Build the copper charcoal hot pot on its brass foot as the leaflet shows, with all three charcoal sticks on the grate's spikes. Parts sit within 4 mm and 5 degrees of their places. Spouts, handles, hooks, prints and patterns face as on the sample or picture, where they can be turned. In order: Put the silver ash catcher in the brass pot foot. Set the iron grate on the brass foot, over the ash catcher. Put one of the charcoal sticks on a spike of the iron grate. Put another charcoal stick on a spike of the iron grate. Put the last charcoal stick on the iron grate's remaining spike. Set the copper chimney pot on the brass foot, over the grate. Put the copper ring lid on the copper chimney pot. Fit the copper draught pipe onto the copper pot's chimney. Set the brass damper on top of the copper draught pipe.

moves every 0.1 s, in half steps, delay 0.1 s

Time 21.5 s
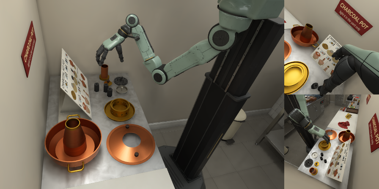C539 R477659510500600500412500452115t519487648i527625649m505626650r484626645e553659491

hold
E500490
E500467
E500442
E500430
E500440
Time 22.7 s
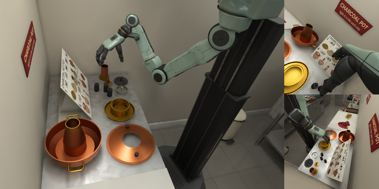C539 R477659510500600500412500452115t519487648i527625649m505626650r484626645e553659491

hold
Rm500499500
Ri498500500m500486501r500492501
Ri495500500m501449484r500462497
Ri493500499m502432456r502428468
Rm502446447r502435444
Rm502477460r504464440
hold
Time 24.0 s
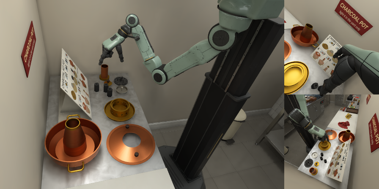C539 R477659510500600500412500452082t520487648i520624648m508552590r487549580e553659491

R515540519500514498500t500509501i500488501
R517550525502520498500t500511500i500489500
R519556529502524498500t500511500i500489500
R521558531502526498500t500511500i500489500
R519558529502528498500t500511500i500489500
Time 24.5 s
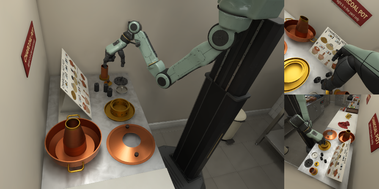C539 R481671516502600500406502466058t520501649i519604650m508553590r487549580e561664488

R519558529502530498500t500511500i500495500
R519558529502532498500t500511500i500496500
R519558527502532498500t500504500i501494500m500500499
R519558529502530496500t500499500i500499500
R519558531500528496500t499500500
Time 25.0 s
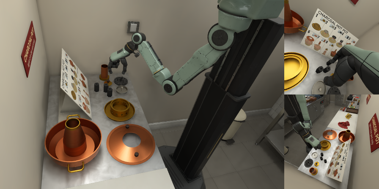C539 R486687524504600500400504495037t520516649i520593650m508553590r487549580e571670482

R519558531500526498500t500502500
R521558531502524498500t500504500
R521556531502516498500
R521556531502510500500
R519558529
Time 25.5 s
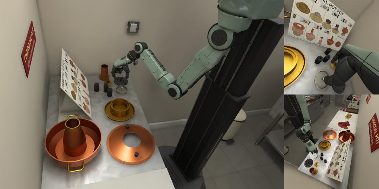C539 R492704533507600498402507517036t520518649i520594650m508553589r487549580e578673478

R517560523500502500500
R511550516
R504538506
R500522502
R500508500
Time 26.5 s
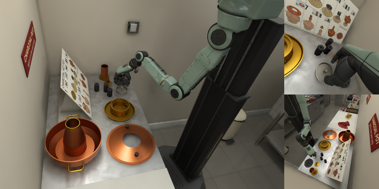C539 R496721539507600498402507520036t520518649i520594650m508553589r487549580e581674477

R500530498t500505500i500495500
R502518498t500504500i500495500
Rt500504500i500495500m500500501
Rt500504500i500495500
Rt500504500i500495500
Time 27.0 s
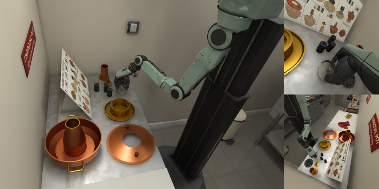C539 R496727538507600498402507520026t520524649i520587650m508552589r487549580e582674476

Rt500504500i500495500
Rt500504500i501495500
Rt500505500i501495500
Rt500505500i501495500
Rt500505500i500495500
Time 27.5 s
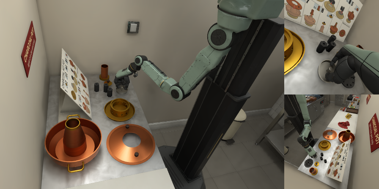C539 R496727538507600498402507520017t520530649i521580650m508552590r487549580e582674476

Rt500505500i500495500
Rt500505500i500495500
Rt499505500i500495500
Rt499505500i500495500
Rt500505500i501496500
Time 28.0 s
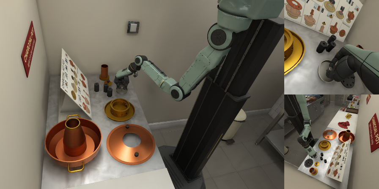C539 R496727538507600498402507520005t520538649i521572650m508552590r487549580e582674476

Rt500503499i500497499
Rt501507497i501493497m500500498r500500498
R500498500t501511496i502488496m500499496r500500496
R500482500t501513496i502488496
R500464496m500500496r500500496
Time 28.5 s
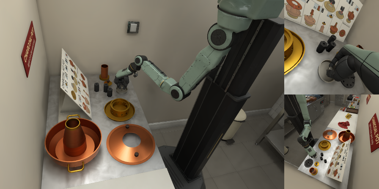C539 R496727538507600498402507520002t519540648i521570650m508552588r487549578e582674476

R499444480m500500496r500500497
R500432460t502512497i502488496m500500496r500500497
R501438436500500502500m500500496r500501497
R502450414
R504468400m500500496r500501497
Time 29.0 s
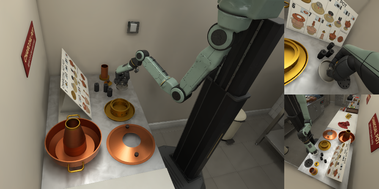C539 R496713530506600499402506520001t519541648i522570650m508552582r487549573e584675472

R502478396500500502500
R502480398m500500497r500501497
R502476400m500501497
R502478404
R502484410m500501498r500501499
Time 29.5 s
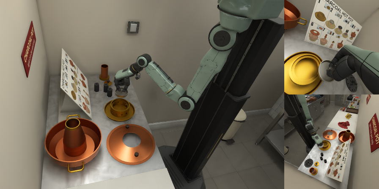C539 R496705502505600500402505520001t519541648i522570650m508553577r487551568e594678460

R503502432
R502520456
R499528480
R500530496
R500518500
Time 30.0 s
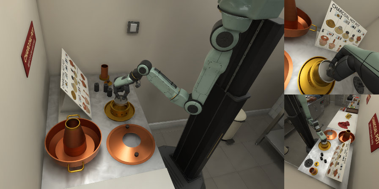C539 R497707485505600500402505520002t519541648i522570650m508554576r487552568e600678456

R500504500
R500500500500500502500
hold
hold
R500512500
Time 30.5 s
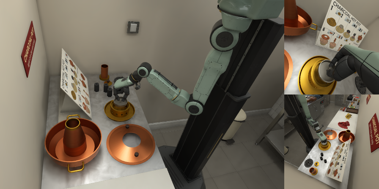C539 R497709485504600499402504520002t519541648i522570650m508554575r487552568e601678456

R500528500500500502500
R502544500
R502552500
R500550500
R500544500
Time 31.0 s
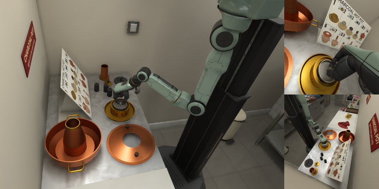C539 R497718486503600499402504520002t519541648i522570650m508554575r487552568e604678455

R500530500
R502518498
hold
R500502500
Rt503512496
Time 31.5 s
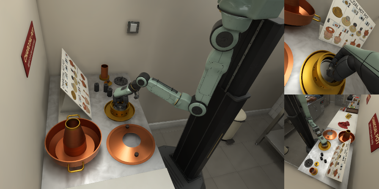C539 R497726485503600499402503520002t519541648i522570650m508554575r487552568e606678454

hold
Rt502509497i501491497
R500498500t500503499i500497499
Rt499500500i500501500
R500498500t499500500
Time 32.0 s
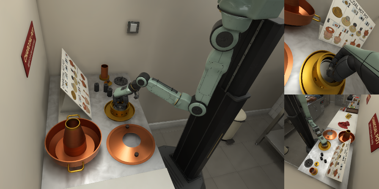C539 R497726485503600499402503520003t520540648i521570650m508554575r487552568e605678454

Rt500499500i500501500
Rt500499500
Rt500497500i500503500
Rt500496500i499505500m500499503r500499503
Rm500499505r500497507
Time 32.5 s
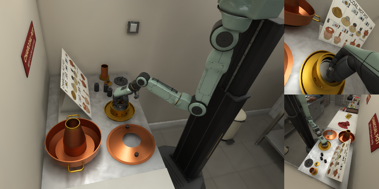C539 R497726485503600499402503520007t519537649i521573650m508554576r487552568e605678454

Rt500499500m500499510r500497508
Rm500501506r500498508
R500498500m500500504r500500505
R500484500m500500503r500500503
R500468504i500499500m500500505r500500502
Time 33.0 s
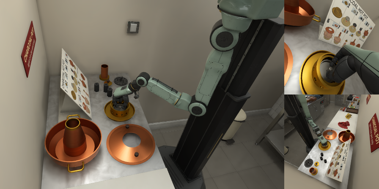C539 R497725485503600499402503520010t519535649i521577650m508553584r487548578e605678454

R499452522t500501500m500500503
R498444544500500500500m500500503
R495452572
R494466594500502502500
R492480606
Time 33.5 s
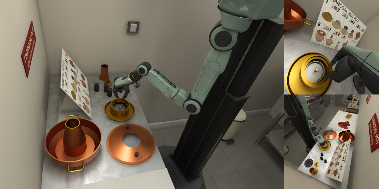C539 R496713498502600499402502520009t519536648i521576650m508552589r487548580e599678457

R492488608500502500500
R492494608502502500500
R494498606502504502500
R494500606
R494500608
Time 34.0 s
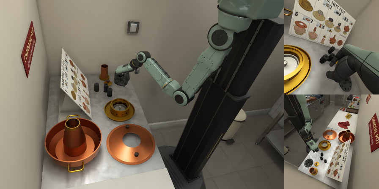C539 R494710528501600499403501523009t519536648i521576650m508552589r487548580e586676469

R492500608502502502500
R492500608
R494504604
R494508596502502500500
R495518574
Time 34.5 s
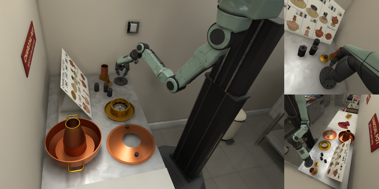C539 R492711558500600499403501524009t519536648i521576650m508552590r487548580e576670488

R496526550
R497530524
R500528506
R500518498
hold
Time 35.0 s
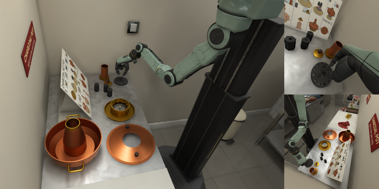C539 R492718568500600499403501524009t519536648i521576650m508552590r487548580e572665496

R500500498
hold
R500502498
R500518498
R502534500t500501500i500497500
R502538500t500504500i500494500
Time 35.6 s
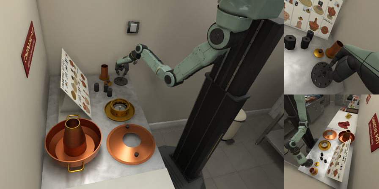C539 R491720568500600500403500524009t519536648i521576650m508552590r487548580e572665496

R500532500
R500518498t500504500i501494500
Rt500504500i501494500
R500500500t500499500i501494500
Rt500501500i500497499
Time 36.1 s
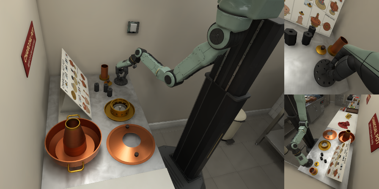C539 R492727568500600500403500524001t519540649i522569651m508552590r487548580e573666496

R500500500t501507498i501492497m500500498r500500499
Rt502515496i502488495m500499496r500500496
Rt502518494i503484494
Rm500500496r500500496
R500496498i503484494m500500496r500500497
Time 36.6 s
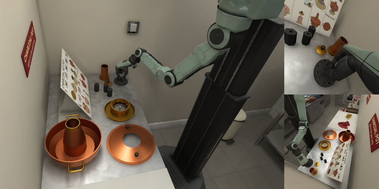C539 R492727568500600500403500524000t519542648i522567650m508551586r487548576e573666496

R500484496m500500496r500500497
R502468488m500500496r500500497
R502458460m500500496r500501497
R505456432
R510458411500502502500m500501497r500501497
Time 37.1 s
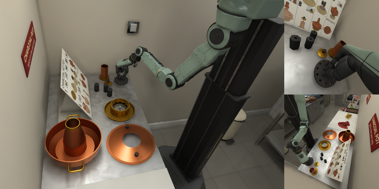C539 R492721561500600500403500525000t519542648i523567650m508552580r487549571e574668492

R512462401
R514468397
R516470399t503516495m500501498r500501498
R518472399498502500500
R518470399
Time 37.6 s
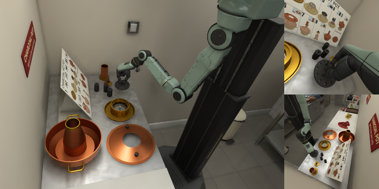C539 R496712534499600501403499526000t519542648i523567650m508553576r487550568e585675473

R514470399t504516495r500502500
R510470398500500500500
R504474398
R498476398498500500500
R494482400
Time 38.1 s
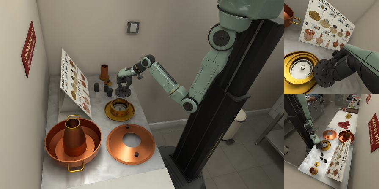C539 R499704506499600501404498527000t519542648i523567650m508554576r487552568e597678459

R492488408
R493502428
R494516452
R495526476
R498526494
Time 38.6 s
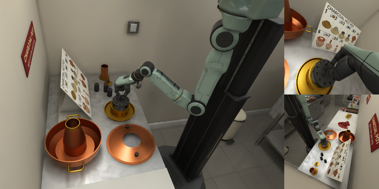C539 R497705486499600501404498527000t519542648i523567650m508554576r487552568e604678455

R502516502
R502504502
hold
hold
R500510500500506504500
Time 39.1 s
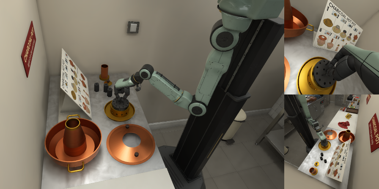C539 R497709486499600500404499527000t519542648i523567650m508554576r487552568e605678454

R502524500500508508500
R504526500500506506500
R502518500
hold
R500500500
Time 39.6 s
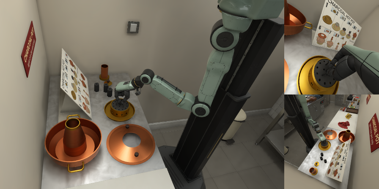C539 R497715486495600501405495531000t519542648i523567650m508554576r487552568e609678453

hold
Rt505516495
R500500500t503512497i501488496
R500498500t501504499i500496499
Rt499500500i500501500
R500498500t500499500
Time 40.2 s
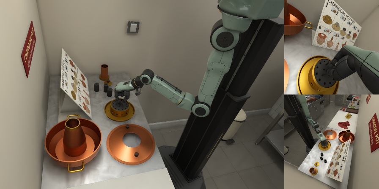C539 R497715486495600501405495531000t519541649i522568651m508554576r487552568e609678453

Ri500501500
Rt500499500
Rt500497500i500503500
Rt500495499i499507499m500499503r500498503
Rt501496500m500500505r500497507
Rt501499500i499504500m500497507r500497508
Ri499501500m500499508r500498508
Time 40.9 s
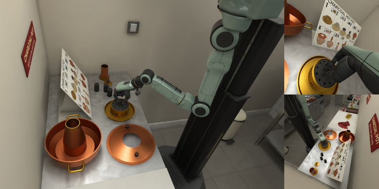C539 R497715486495600501405495531009t519536648i522575650m508553579r487550572e609678453

R500498500m500500505
R498484502500504500500t500501500m500501505r500500503
R494468506500508500500t500498500i500502500
R479462523500516498500t500495500i499506500r500500501
R460464544500524498500t500491500i499509500m499500502
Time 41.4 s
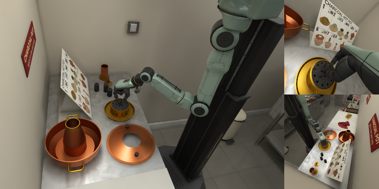C539 R496710487495600501407495536009t520536649i521576650m508552588r487549579e608678453

R441476563500534498500t500491500i499509500
R425490577500546496500
R419496581500552496500
R417498579500552496500
R417498579500548498500
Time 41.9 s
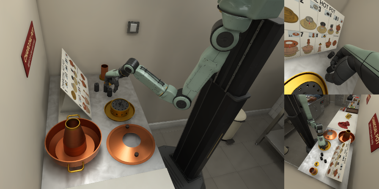C539 R477706506498600501428498569024t520526648i520586650m508552589r487548579e584677462

R417500579500542498500
R419502579500532500500
R423506575500520500500
R438518561
R458528542502502502500
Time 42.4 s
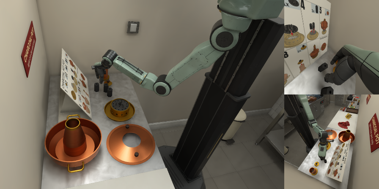C539 R455707528501600499452501588024t520526648i520586650m508552589r487548579e555665473

R481532521
R496530506
R500520500
hold
hold
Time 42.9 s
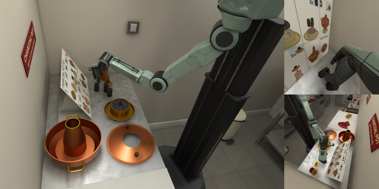C539 R451713532500600500453500588024t520526648i520586650m508552589r487548579e549662476

hold
R502510498
R502522498
R502534500
R500538500t500502500i500498500
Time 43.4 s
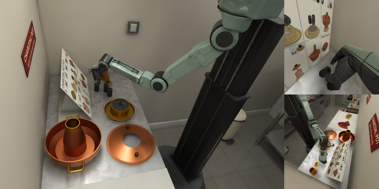C539 R451717532500600500452500588024t520526648i520586650m508552589r487548579e550662476

R500532500t500506500i500495500
R500520500t500509500i500492500
R502510500t500510500i501490500
Rt500503499i500496499
Rt501507498i501492498m500500497r500501497
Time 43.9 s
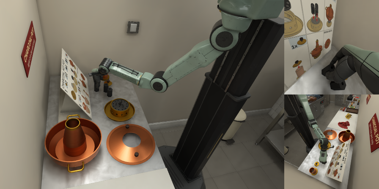C539 R451723532500600500452500588014t520533649i520580651m508552589r487548579e550662476

Rt501513496i502487496m501500496r500500496
Rt501514496i502487496
Rt501515496i502486496m500500496r500500497
Rt501514497m500500496r500500497
Rm500500496r500500497
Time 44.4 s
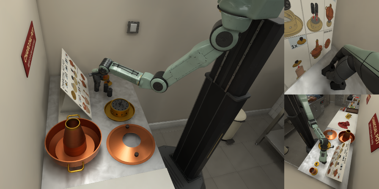C539 R452723532500600500452500588012t520534648i521579650m508552584r487549575e550662476

R500496500m500500496r500501497
R502484498500498500500m500500496r500501497
R506470492500492500500
R521460473500484500500m500501497r500501497
R538454452500478500500
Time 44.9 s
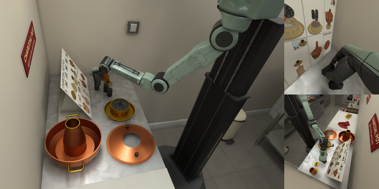C539 R453718530500600500449500586012t519534648i521579650m508552578r487550570e551663475

R549454438500470500500
R553460430500462498500t502514496m500501499r500501498
R553462424500458498500
R553462424498456498500
R553462424498456498500
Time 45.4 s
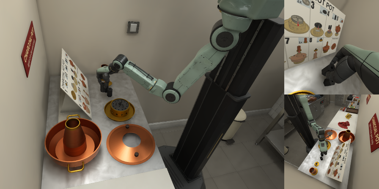C539 R466706512500600501423499564013t520534648i521579650m508554576r487551567e569672468

R555462426498456500500
R559462428498458500500
R561464431498462498500
R559470435498470498500
R554480442498476498500
